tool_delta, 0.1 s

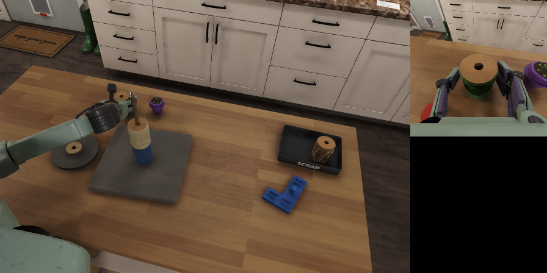R -273 757 842, 3 50 87, 100 0 -3, 73. Base. Camera 806, 3 74 67, 100 -4 0

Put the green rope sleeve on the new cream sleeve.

R500500500500500500479 B500500500
